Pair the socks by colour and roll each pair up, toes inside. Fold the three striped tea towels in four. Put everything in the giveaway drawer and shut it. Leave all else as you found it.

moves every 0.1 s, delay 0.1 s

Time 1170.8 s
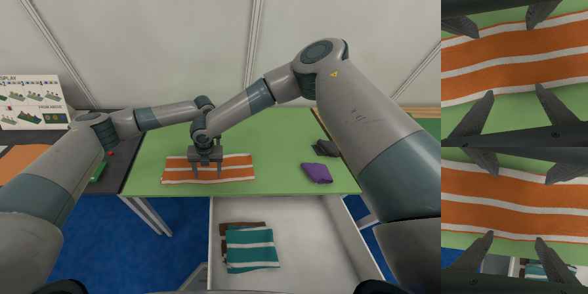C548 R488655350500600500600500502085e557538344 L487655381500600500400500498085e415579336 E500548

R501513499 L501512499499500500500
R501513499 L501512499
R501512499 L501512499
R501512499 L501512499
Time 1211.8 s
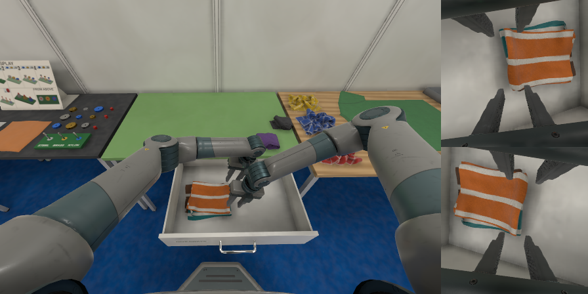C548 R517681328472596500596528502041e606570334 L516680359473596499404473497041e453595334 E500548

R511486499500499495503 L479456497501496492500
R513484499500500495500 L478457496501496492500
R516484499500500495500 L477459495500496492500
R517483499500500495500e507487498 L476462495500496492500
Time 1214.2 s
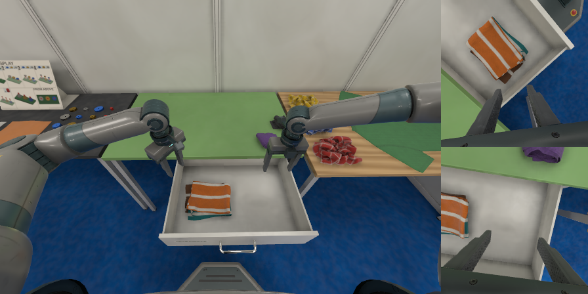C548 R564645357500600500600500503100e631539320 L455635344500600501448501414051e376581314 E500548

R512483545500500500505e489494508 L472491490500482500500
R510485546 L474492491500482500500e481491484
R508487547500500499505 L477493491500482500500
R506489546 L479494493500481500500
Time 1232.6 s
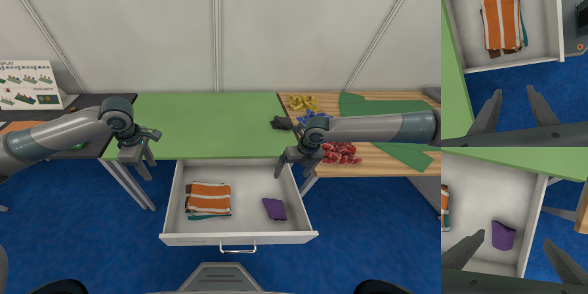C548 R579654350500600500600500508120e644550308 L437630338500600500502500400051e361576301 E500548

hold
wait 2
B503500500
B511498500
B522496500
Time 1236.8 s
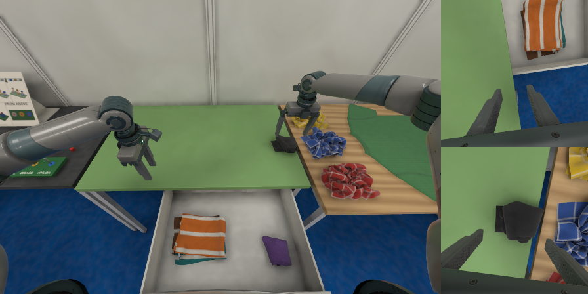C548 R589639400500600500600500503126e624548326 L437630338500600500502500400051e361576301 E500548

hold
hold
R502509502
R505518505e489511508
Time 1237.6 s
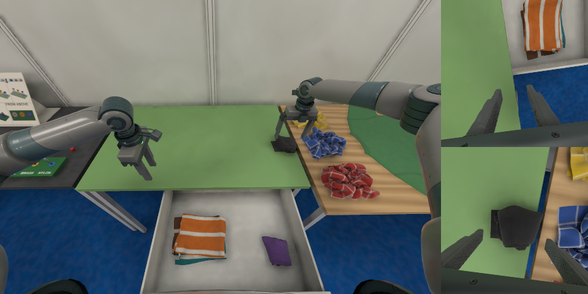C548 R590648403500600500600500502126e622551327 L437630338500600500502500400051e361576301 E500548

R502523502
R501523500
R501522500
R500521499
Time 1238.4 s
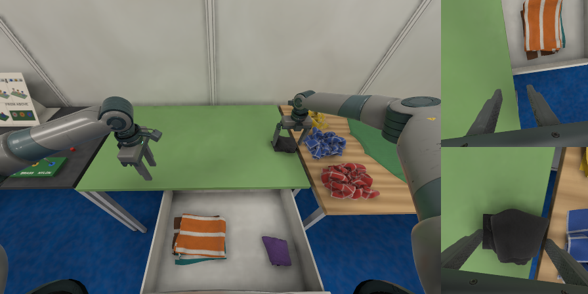C548 R591661404501600500600499502126e618561329 L437630338500600500502500400051e361576301 E500548

R494503499
R494502499
R496503499500500499500e491501505
R497504499
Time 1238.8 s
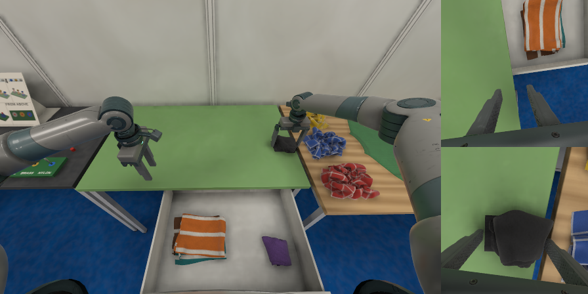C548 R589663404501600500600499502126e617562330 L437630338500600500502500400051e361576301 E500548

R499505499500500498500
R500504498500500498494
R501503498
R501501498500500499494
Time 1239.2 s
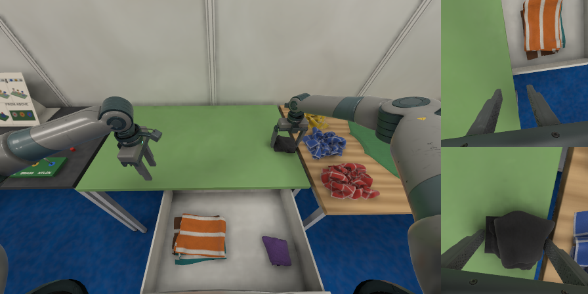C548 R589664404503600500600497502120e615562331 L437630338500600500502500400051e361576301 E500548

R502500499
R502499499500500500492
R503499499
R503499499
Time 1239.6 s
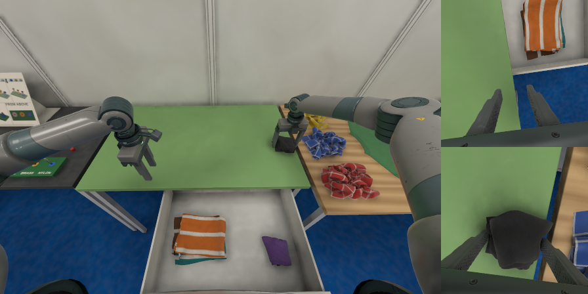C548 R589665404503600500600497502107e615562331 L437630338500600500502500400051e361576301 E500548

R503499499
hold
R501499498
hold
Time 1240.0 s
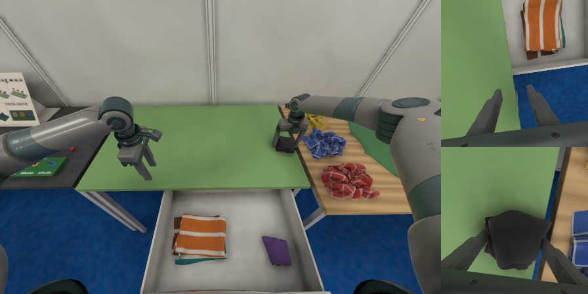C548 R590665404503600500600497502107e616562331 L437630338500600500502500400051e361576301 E500548

hold
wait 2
R501498499500500503495
R502496499501500505490
R503495499501501508500
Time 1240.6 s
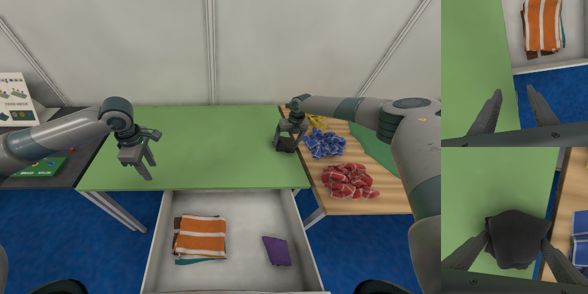C548 R590664404501600500600499502097e617562330 L437630338500600500502500400051e362576301 E500548

R503495499501500509490
R503496499500500509490
R503496499500500509493
R502496499500500509500
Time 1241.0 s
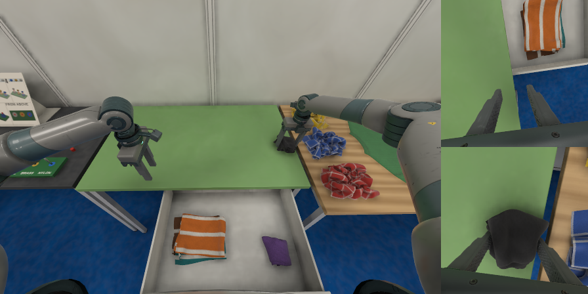C548 R591663404491600500600509502081e620564328 L437630338500600500502500400051e361576301 E500548

R502497499500500508490
R501498499500500506490
R500499499500500504490
R499499499500500502490
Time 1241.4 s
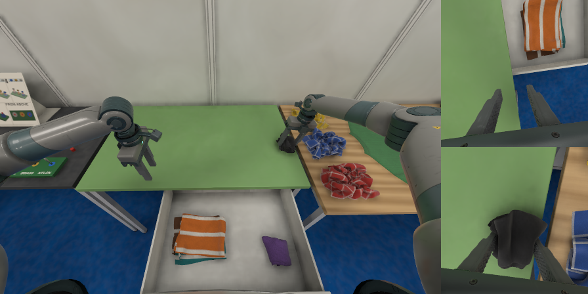C548 R592663404484599500599516502061e622565326 L437630338500600500502500400051e361576301 E500548

R498499499500500501490
R498499499500500501490
R498500498500500501493
R498500498
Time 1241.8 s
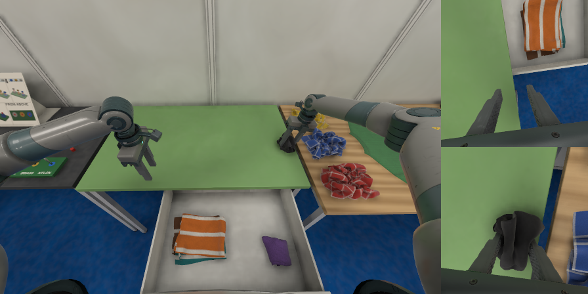C548 R591663404482598500598518502045e622566326 L437630338500600500502500400051e361576301 E500548

R499500498500500500492
R499500499
R499501499500500499492
hold
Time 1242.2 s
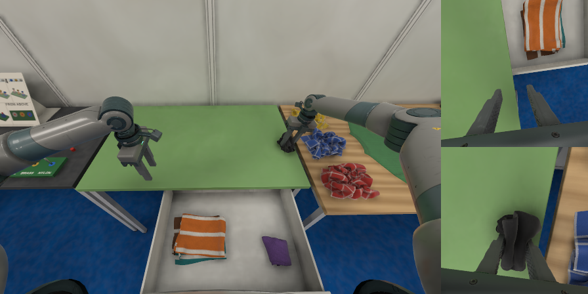C548 R591663404482598500598518502032e622566326 L437630338500600500502500400051e361576301 E500548

R499501499
hold
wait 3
R500496499
R499492498
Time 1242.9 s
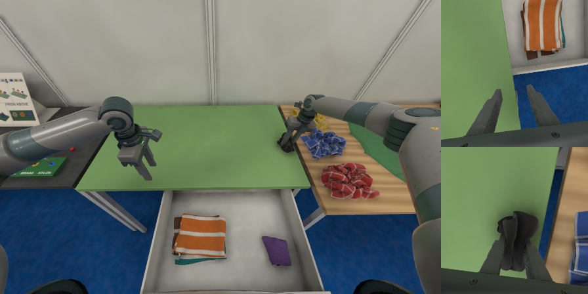C548 R591663404483599500599517502032e622566326 L437630338500600500502500400051e361576301 E500548

R499490498
R498488497
R497487497
R497487497
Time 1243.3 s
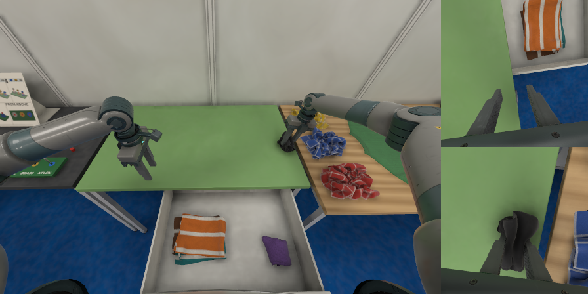C548 R590661403483599500599517502031e623564326 L437630338500600500502500400051e361576301 E500548

R496487496500498499500
R496486495501495498500
R494485493501493498500
R493484491501492498500
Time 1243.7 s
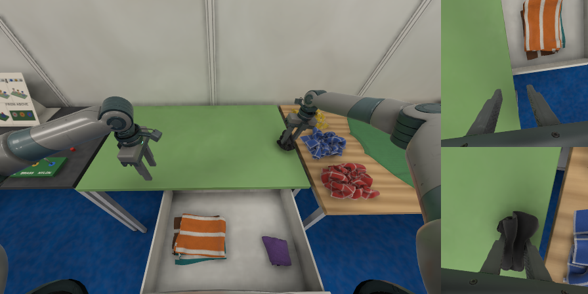C548 R589657402484599500599516505031e624561325 L437630338500600500502500400051e361576301 E500548

R492483488501492497500
R491483487501492497500
R489482486501492497500
R490483485501493497500
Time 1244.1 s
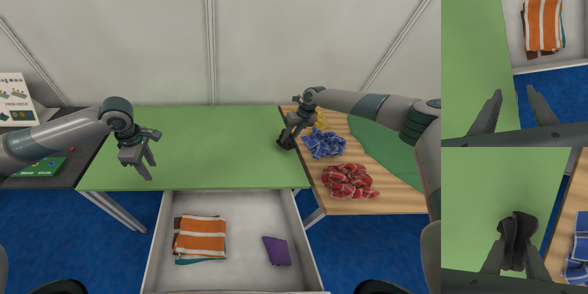C548 R586652399487599500598513514031e627557324 L437630338500600500502500400051e361576301 E500548

R492487488501495498500e501490501
R495492493500497499500e498493502
hold
hold
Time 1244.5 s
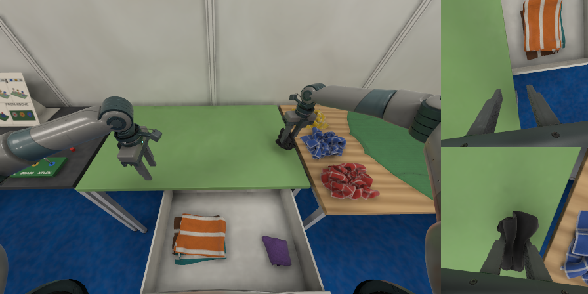C548 R584648396490599500598510519031e628554324 L437630338500600500502500400051e361576301 E500548

hold
hold
hold
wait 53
R497498491501493499500
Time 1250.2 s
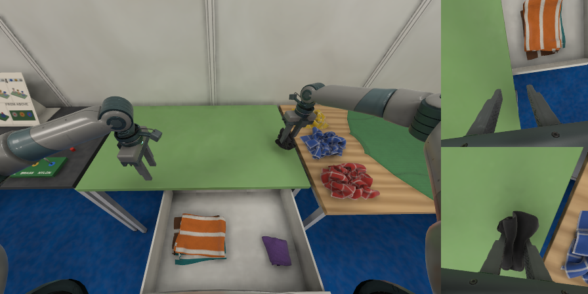C548 R584648396490599499598510519031e627554324 L437630338500600500502500400051e361576301 E500548

R495497482501486498500
R493496476502480498500
R492495473501478498500
R492496473501478498500
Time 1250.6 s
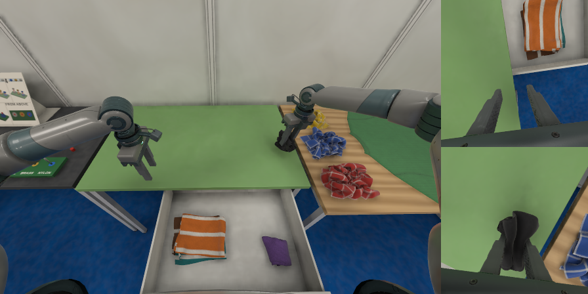C548 R582647390492600499593508536031e630553321 L437630338500600500502500400051e361576301 E500548

R491496473501478498500
R492497473501477498500
R492497473501477498500e506493496
R492497473501477497500e505493496
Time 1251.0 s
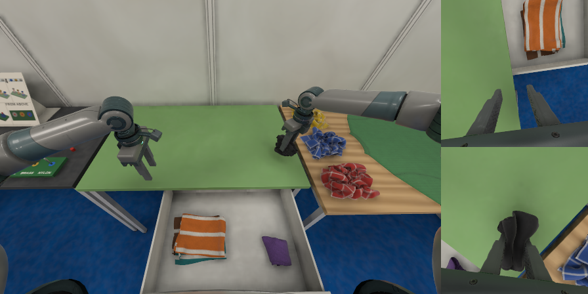C548 R579647382494600499581505558031e633552319 L437630338500600500502500400051e361576301 E500548

R492497474501478497500e504493496
R493498474501478497500
R494498474501478498500
R494498475501477498500
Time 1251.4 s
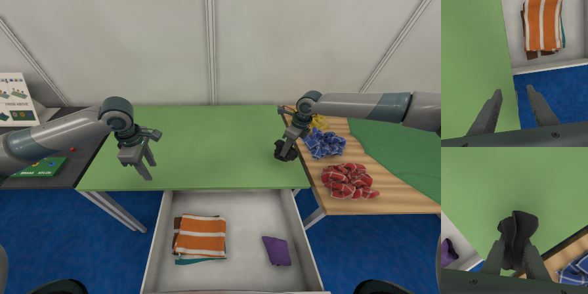C548 R577646375497600500567502574031e635550318 L437630338500600500502500400051e361576301 E500548

R494498475501477498500
R494499475500477498500
R495499475500478499500
R495500475499478499500
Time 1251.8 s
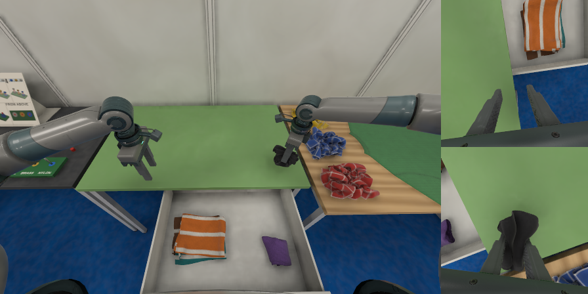C548 R575646366500600500543500590031e637549315 L437630338500600500502500400051e361576301 E500548

R495500475499478500500
R495500475499478500500e504497496
R495500475499478500500
R495500475500478499500
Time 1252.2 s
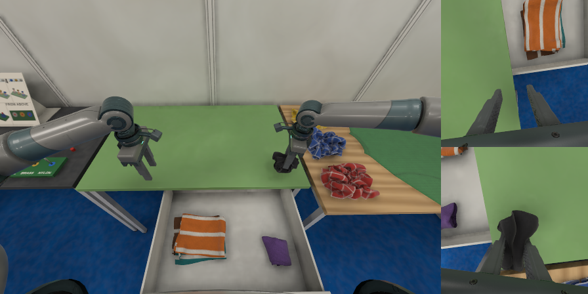C548 R574646359500600499520500598031e639549314 L437630338500600500502500400051e361576301 E500548

R495501474500478499500
R496501475500478499500
R496501476500479500500
R497501482499485500500
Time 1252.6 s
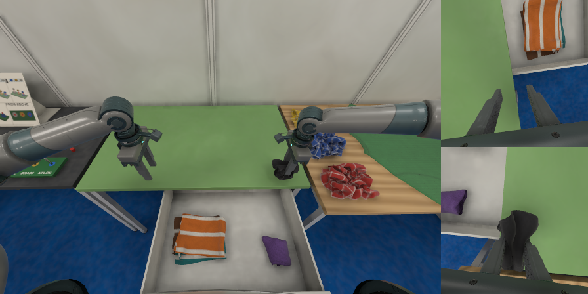C548 R573647352501600500499500600031e640549312 L437630338500600500502500400051e361576301 E500548

R498500489499491500500
hold
hold
hold
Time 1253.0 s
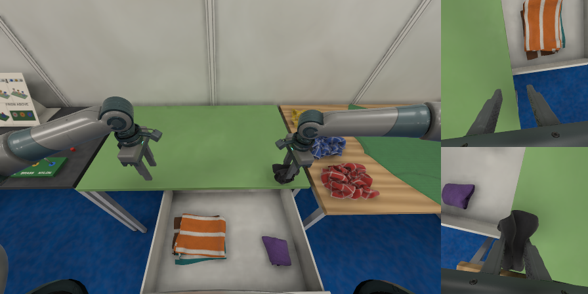C548 R572647349501600499488501599031e641549312 L437630338500600500502500400051e361576301 E500548

hold
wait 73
R499499492500493500497
R498500485500487500500
R497500480500481499500
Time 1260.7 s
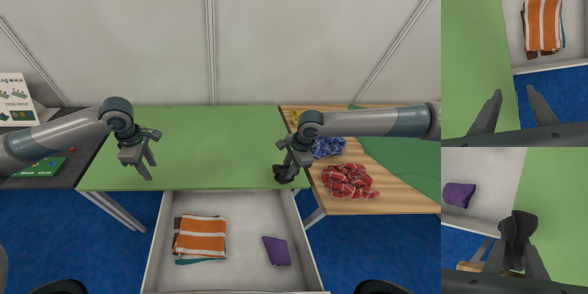C548 R572647347501600499483501599029e641549311 L437630338500600500502500400051e361576301 E500548

R496500478500479499500
R496500478500478499500
R496501478500478500497
R497501478499478500500
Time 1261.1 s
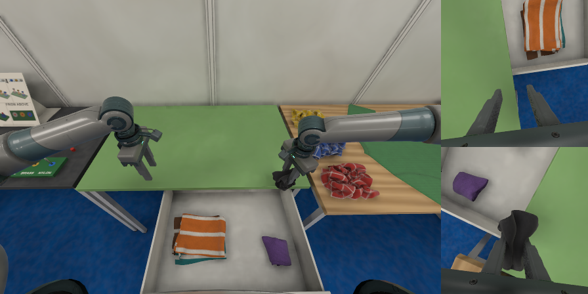C548 R571648341503600500460501592027e642549311 L437630338500600500502500400051e361576301 E500548

R497502479499478499500
R497502480500478499500e498497502
R496502481500478499500e497498503
R496503482499479499500
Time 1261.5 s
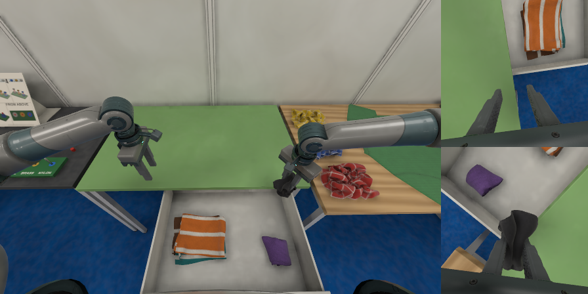C548 R570649334503600500440502580027e642549310 L437630338500600500502500400051e361576301 E500548

R496503482499479499500
R497505482499479499500
R497506481499478499500
R497508481498478498500
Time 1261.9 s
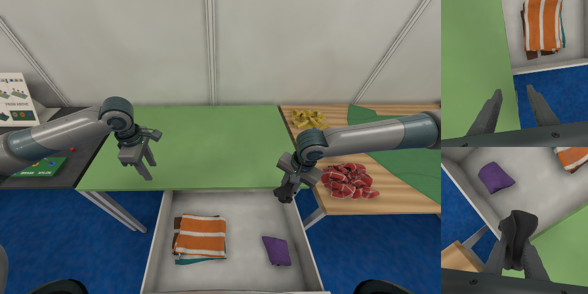C548 R569650329505600500423504563027e642549311 L437630338500600500502500400051e361576301 E500548

R497510481498478498500
R497512482498478498500
R497513482498479498500
R497515483499479498500
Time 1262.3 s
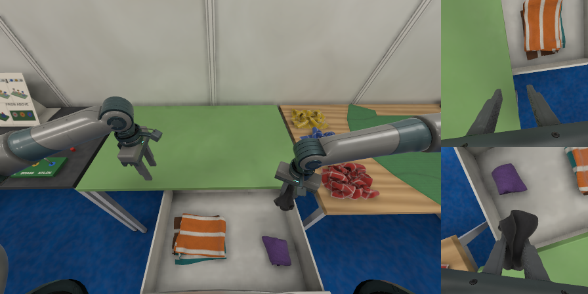C548 R568654323507600499410507543027e640551313 L437630338500600500502500400051e361576302 E500548

R498516485499479499500
R498518486498478499500
R498519489498478499500
R499520492499478498500e493520505
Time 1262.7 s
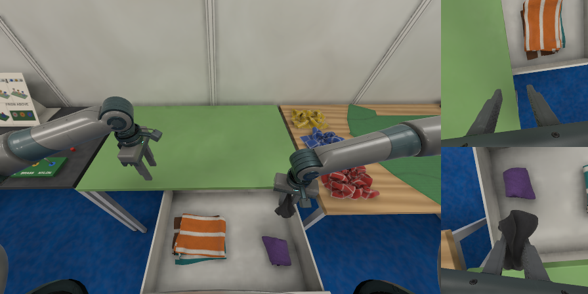C548 R567660319509600499402509520027e637555316 L437630338500600500502500400051e361576302 E500548

R500522494499480498500
R501528496499485498500
R501535497499490498500
R502545498500495497500
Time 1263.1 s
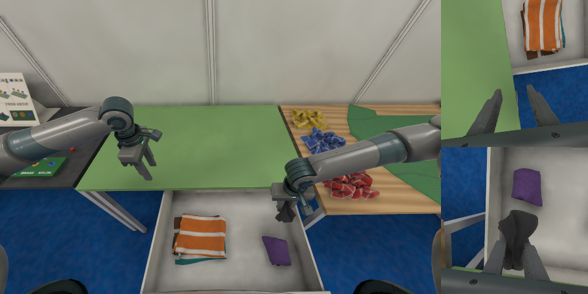C548 R567668318511599500401511502027e635562317 L437630338500600500502500400051e361576302 E500548

R503552499500497497500e490545499
R505555499500497497500e491547496
R506553499500498497500
R507548499
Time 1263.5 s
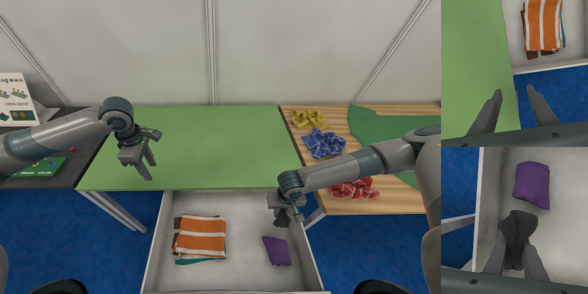C548 R568683318514599500401514499027e632572317 L437630338500600500502500400051e362576301 E500548

R507542499501499498500
R507535499
R508529499
R508522499500500499500
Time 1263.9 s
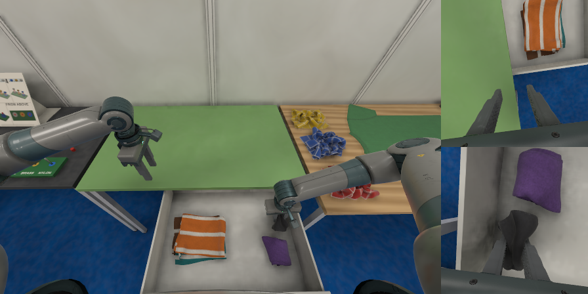C548 R571698318517599500401517498027e629583316 L437630338500600500502500400051e362576301 E500548

R507517500
R507512500
R506510500
R506507499
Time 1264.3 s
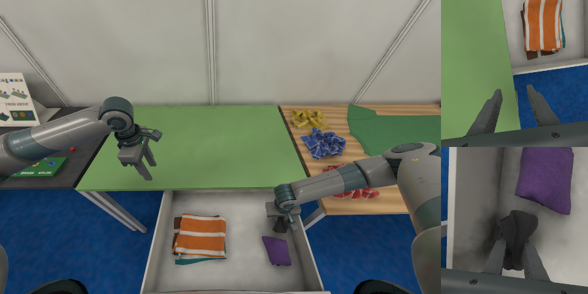C548 R573703318517599500402517498027e629585315 L437630338500600500502500400051e362576301 E500548

R506505499e504507493
hold
R503501499
hold
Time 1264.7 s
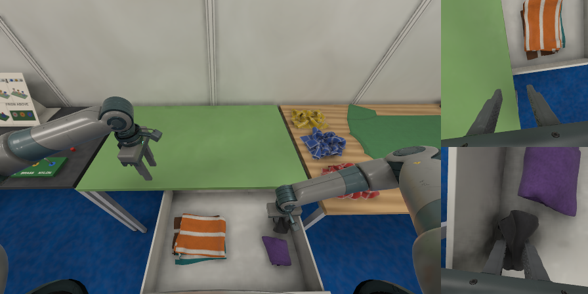C548 R574704318517599500402517498027e630587314 L437630338500600500502500400051e361576302 E500548

hold
hold
R499499499501500500505
R498497499501500501512
R497497499
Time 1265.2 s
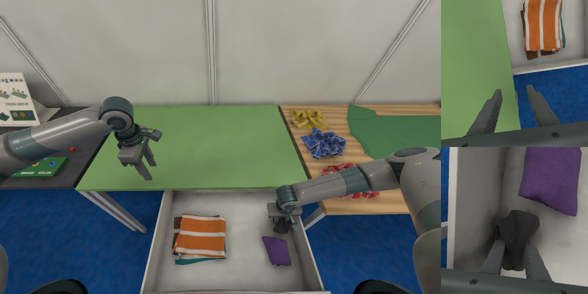C548 R574704318517599500402517498033e631587313 L437630338500600500502500400051e362576302 E500548

R496496500500499502506
R495497500500499502500
R495497500500500502513
R494497499500500503500
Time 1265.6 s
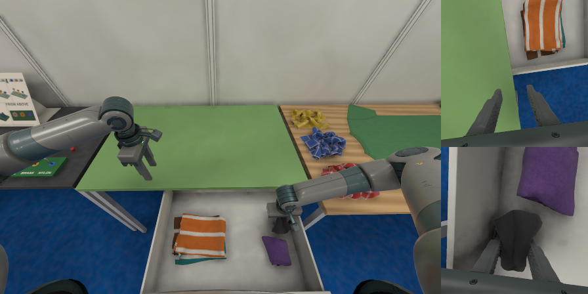C548 R573703318515599501401515497057e631586313 L437630338500600500502500400051e361576302 E500548

R493497499500500503512
R491498499500500503500
R489498499500500503512
R489499499500500503500
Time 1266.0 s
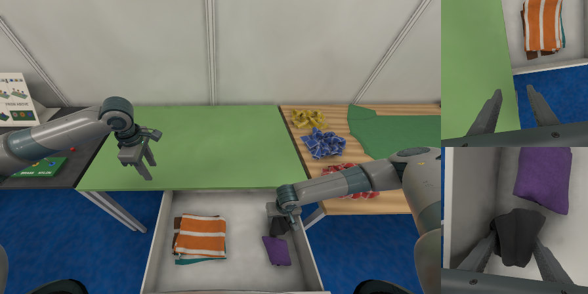C548 R571703318513599500401513498071e631586313 L437630338500600500502500400051e361576302 E500548

R489498499500500503512
R491498499500500503500
R493497499500500503500
R496495499501500503500
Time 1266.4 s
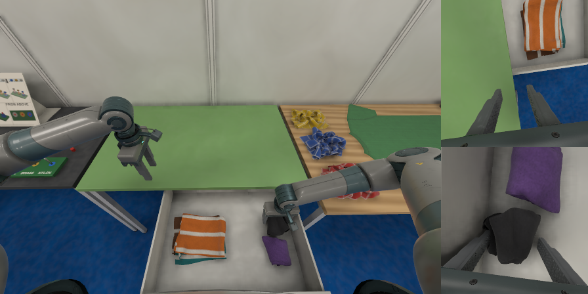C548 R567702318509600500400509498095e631587313 L437630338500600500502500400051e362576302 E500548

R498491499501500502503
R499485499
R500479499500500501500
R501473499
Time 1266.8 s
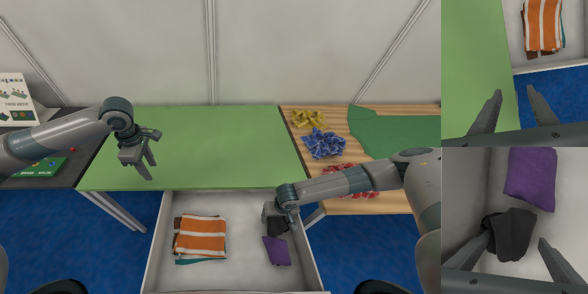C548 R566699318507600501400507498098e633585312 L437630338500600500502500400051e361576302 E500548

R501470499
R500467498500500501500
R500466498500500501503
R499465497500502501500
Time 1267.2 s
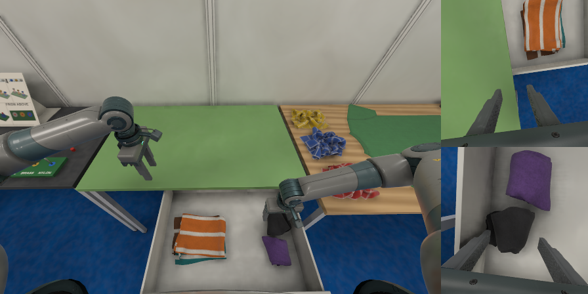C548 R567690317506600501400506498098e636579312 L437630338500600500502500400051e361576302 E500548

R497464496500503501500
R494462494500504501500
R492460493500505501500
R490457492500505501500e501478505
